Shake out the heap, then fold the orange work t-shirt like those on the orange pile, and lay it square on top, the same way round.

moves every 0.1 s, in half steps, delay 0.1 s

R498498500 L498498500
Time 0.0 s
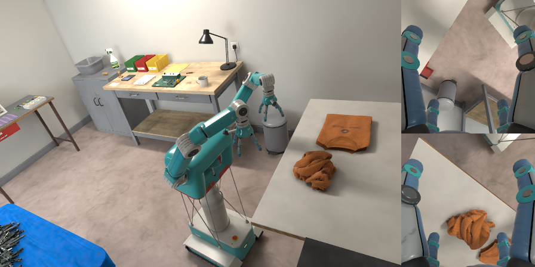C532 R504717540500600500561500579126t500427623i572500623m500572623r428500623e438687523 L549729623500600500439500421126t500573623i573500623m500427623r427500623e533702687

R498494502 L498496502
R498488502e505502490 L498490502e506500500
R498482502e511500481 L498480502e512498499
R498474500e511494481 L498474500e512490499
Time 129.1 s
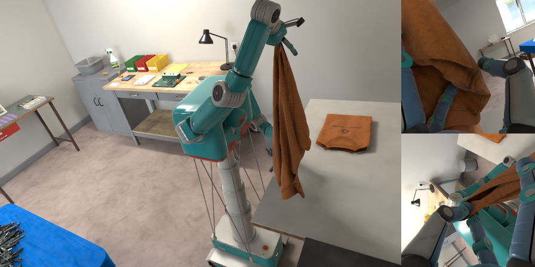C532 R548591517526570566423557470000t500498623i575500622m500504627r425500622e495614483 L536740536440470426432471567037t500524623i595500610m500473623r407500612e529748637

Lt500495500m500504500
Lt500495500m500504500
Lt500495500m500504500
Lt500495500m500504500
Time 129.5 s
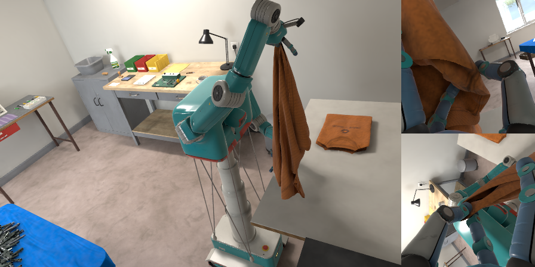C532 R548591517526570566423557470000t500498623i575500622m500504627r425500622e495614483 L536740536440470426432471567026t500517623i595500610m500477623r407500612e529748637

Lt500495500m500504500
Lt500495500m500504500
Lt500495500m500505500
Lt500495500m500505500
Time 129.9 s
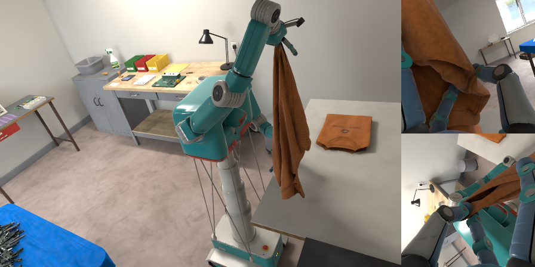C532 R548591517526570566423557470000t500498623i575500622m500504627r425500622e495614483 L536740536440470426432471567016t500511623i595500610m500482623r407500611e529748637

Lt500495500m500505500
Lt500495500i501500499m500505500
Lt500495500m500505500
Lt500495500m500505500
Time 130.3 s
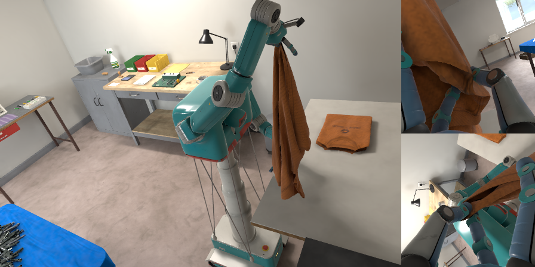C532 R548591517526570566423557470000t500498623i575500622m500504627r425500622e495614483 L536740536440470426432471567004t500505623i595500610m500488623r407500611e529748637

Lt500495500m500505500
Lt500495500m500506500
Lm500507499
Lm500509499
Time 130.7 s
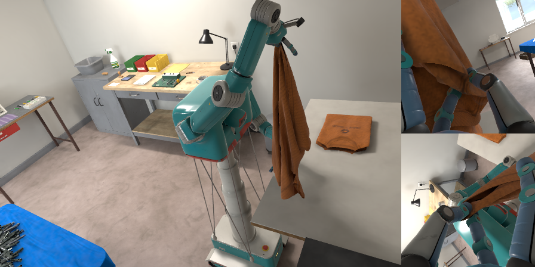C532 R548591517526570566423557470000t500498623i575500622m500504627r425500622e495614483 L536740536440470426432471567001t500503626i594500610m500489625r407500611e529748637

Lt500490494m500513493
Lt500478485i499500500m500530479r499500499
Lt500468473i497500503m500541461r502500502
Lt500466470i495500504m500543456r504500503
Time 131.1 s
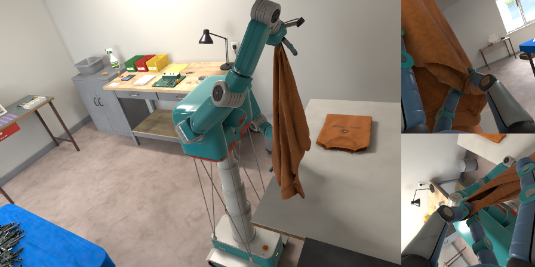C532 R548591517526570566423557470000t500498623i575500622m500504627r425500622e495614483 L536740536440470426432471567000t500503625i592500612m500490625r408500612e529748637

Li495500504r505500504
Li495500503r505500503
Li496500503r505500503
Li496500502r504500503
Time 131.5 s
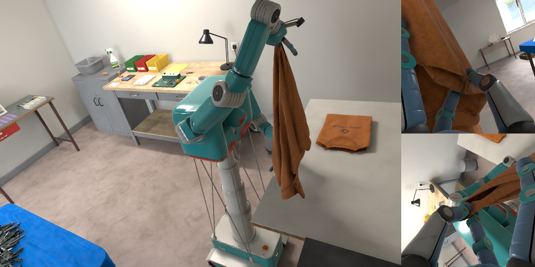C532 R548591517526570566423557470000t500498623i575500622m500504627r425500622e495614483 L536740536440470426432471567000t500503625i586500617m500490625r415500617e529748637

Li496500503r506500503
Li497500502r504500503
Li497500502r502500501
Li501500499r502500501
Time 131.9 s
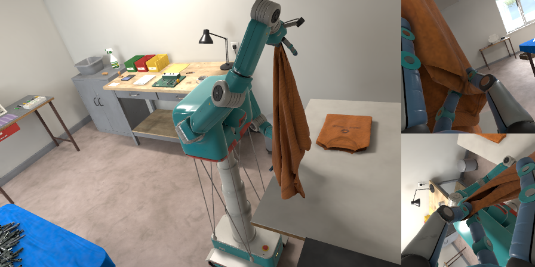C532 R548591517526570566423557470000t500498623i575500622m500504627r425500622e495614483 L536740536440470426432471567000t500503625i582500619m500490625r418500619e529748637

Lr498500498
hold
hold
hold
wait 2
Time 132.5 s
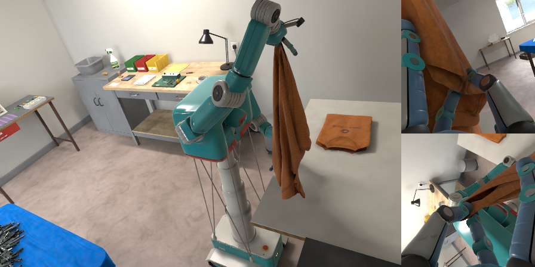C532 R548591517526570566423557470000t500498623i575500622m500504627r425500622e495614483 L536740536440470426432471567000t500503625i581500620m500490625r420500621e529748637

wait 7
R496502489506512506500 L518482519503496498500
R494506478511522515500 L539468539507494496500
R494508474513526518500 L546464547509494495500
R496508477512528516500 L546462547509494495500
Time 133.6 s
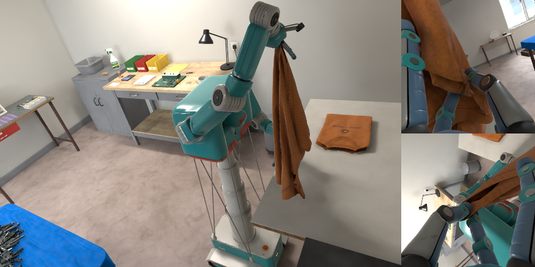C532 R548593513529568567416551484000t500498623i575500622m500504627r425500622e494617477 L543736542442474422429469563000t500503625i581500620m500490625r420500621e532747644

R495508475512528516500 L546460547509492495500
R493508476512528516500 L543460546509494495500
R493508476512526516500 L541460543509494495500
R495508475513526518500 L543460542508494493500
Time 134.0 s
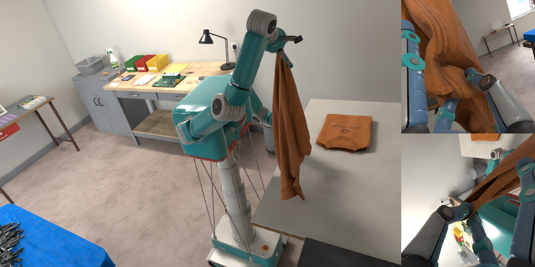C532 R547595508534566566409541506000t500498623i575500622m500504627r425500622e492622470 L553728551446483418424468557000t500503625i581500620m500490625r420500620e538744654

R495508475513528518500 L542460540506494494500
R493508476512528516500 L542458540507494496500
R493508476512526516500 L538460538507494496500
R494508478512526516500 L537460536509494495500
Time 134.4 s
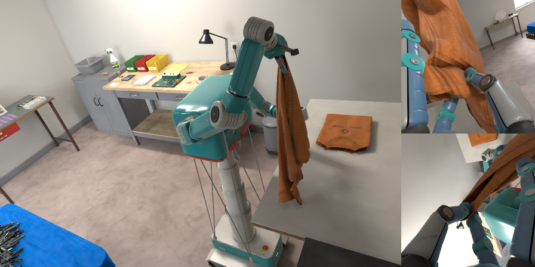C532 R547597502539565565408528528000t500498623i575500622m500504627r425500622e489625465 L562720560449489415420468551000t500503625i581500620m500490625r420500620e544739662

R496510477512528516500 L538458533509494495500
R496510477512528516500e478512474 L536458530508494493500
R495510475513528518500 L532458527508494493500
R493508476512526516500 L531458526509492495500
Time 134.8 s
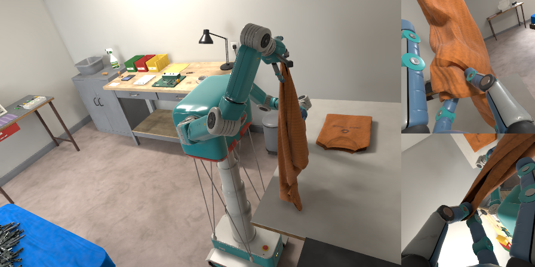C532 R546600497544565562413515547000t500498623i575500622m500504627r425500622e486627461 L570712565452497412417469546000t500503625i581500620m500490625r420500620e549734666

R496508477512526516500 L532458523507492496500
R497510479514526515500 L530456519507494496500
R496510477516524516500 L528456516508496493500
R495510475516520516500 L527456514508496493500
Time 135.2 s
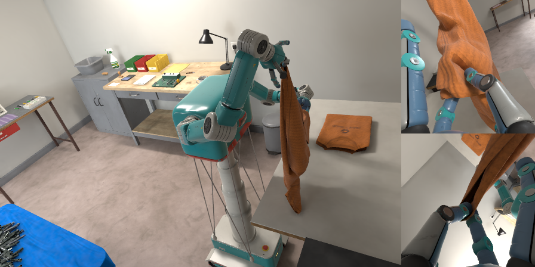C532 R546603492548564560424497565000t500498623i575500622m500504627r425500622e482630456 L577703570457505410413469539000t500503625i581500620m500490625r420500620e556726672

R496510477518518515500 L528454516508496493500
R497512479518518515500 L528456516508498493500
R496510477518520515500 L527456514508498493500
R495510475518520515500 L527456514506496494500
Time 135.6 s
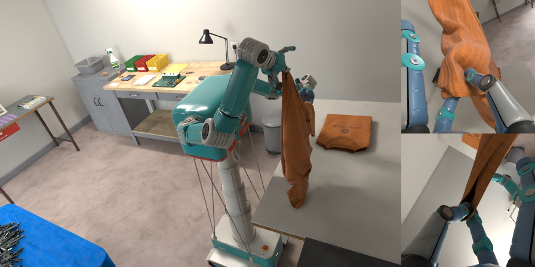C532 R545605487550562561434481573000t500498623i575500622m500504627r425500622e480633453 L583695573460512409411471536000t500502625i581500620m500490625r420500620e562721673

R494510478517518513500 L525456515506496494500
R495512480519518512500 L524454514508496493500
R497512479520518514500 L526452513508498493500
R496512474518518515500e479512487 L526454513508498493500
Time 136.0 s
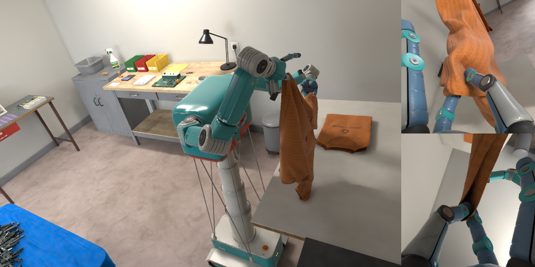C532 R545609481552558563449462577000t500498623i575500622m500504627r425500622e476637449 L590685576463519409409474532000t500502625i581500620m500490625r420500620e570711674

R496512477518518515500 L526454513508496493500
R494512478518518515500 L523454512508496493500
R494510478518518515500 L524452509508498493500
R496510477518520515500 L524454509508498493500
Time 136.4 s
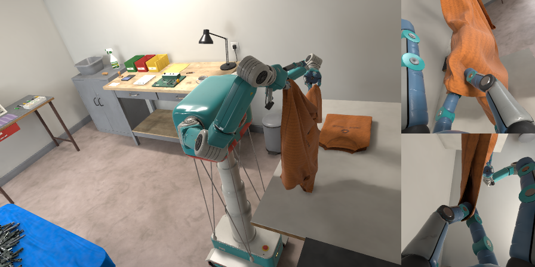C532 R544612477554556563463449577000t500498623i575500622m500504627r425500622e472639447 L595677578466526409407477528000t500502625i581500620m500490625r420500620e574704675

R498512478520520514500 L524454509508496493500
R497512479520518514500 L523454507506496494500
R494512478518518515500 L523452507506496494500i503500498
R497512479517518513500 L523452507508496493500
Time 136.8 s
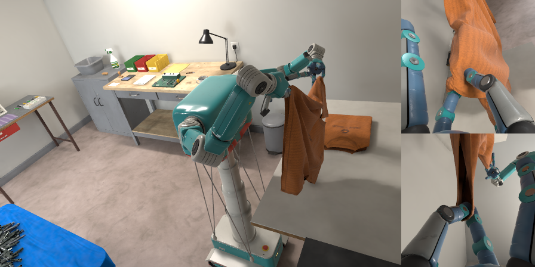C532 R544615471558553563483433572000t500498623i575500622m500504627r425500622e468643444 L602666580470533410405480524000t500502625i581500620m500490625r419500620e580693673

R497514479518518515500 L522452506508496493500
R497514479518518515500 L519450505508498493500
R497514479518518515500 L519450505508498493500
R495512480518518515500 L520450502508496493500
